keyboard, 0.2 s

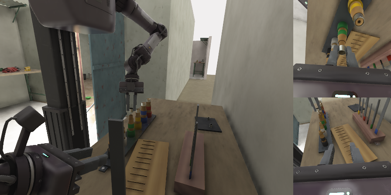R -113 218 274, 47 37 80, 86 0 -50, 38. L -66 235 627, 0 92 -39, 100 0 0, 19. Base. Camera 379, 1 28 96, 100 -2 0

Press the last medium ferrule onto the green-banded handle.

L> f5 s8 x19
